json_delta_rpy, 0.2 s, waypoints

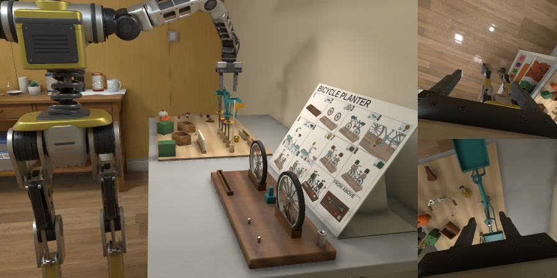R 214 -664 174, -1 0 -100, -12 -99 0, 51. L 353 196 382, 0 0 -100, 0 -100 0, 110. Base. Camera -1183 -146 404, 91 -28 -30, -29 -96 1

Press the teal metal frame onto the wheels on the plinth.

{"right": {"position": {"x": 0.6, "y": -1.2, "z": -28.0}, "rotation": {"roll": -0.2, "pitch": -0.5, "yaw": 0.0}, "grip": 0.28}, "left": {"position": {"x": 0.0, "y": 0.1, "z": 0.0}}}
